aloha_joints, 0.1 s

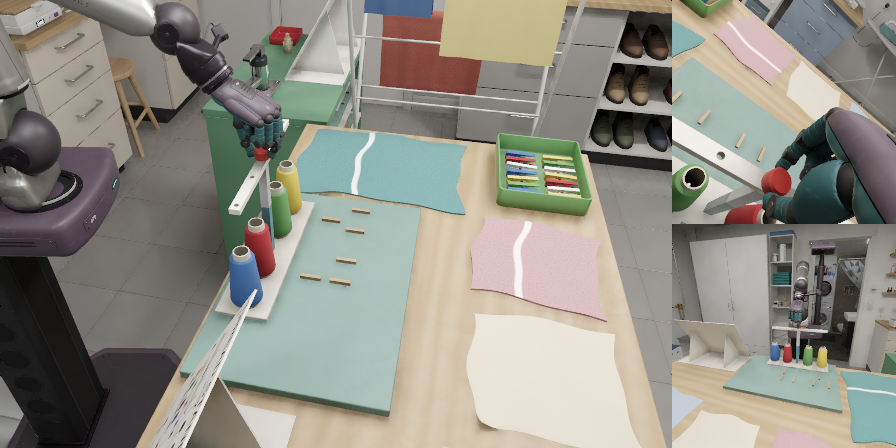R joints -6 -2 -10 115 -10 30 14, 488 -32 1139, 2 -1 -100, 98 -20 2, 11, tips 15 28 125, 16 63 126, 7 45 69, -10 42 61, -22 41 56. Torso joints 714. Base. Camera 621 -857 1637, 0 78 -62, 100 1 1
[-0.103, -0.037, -0.175, 2.003, -0.173, 0.519, 0.248, 0.12, 0.015, 0.028, 0.125, 0.016, 0.063, 0.126, 0.007, 0.045, 0.069, -0.010, 0.042, 0.061, -0.022, 0.041, 0.056, 0.714, 0.000, 0.000, 0.000]

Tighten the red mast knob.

[-0.103, -0.037, -0.174, 2.003, -0.174, 0.520, 0.250, 0.17, 0.014, 0.024, 0.124, 0.015, 0.068, 0.126, 0.007, 0.045, 0.068, -0.010, 0.042, 0.062, -0.022, 0.041, 0.056, 0.714, 0.000, 0.000, 0.000]
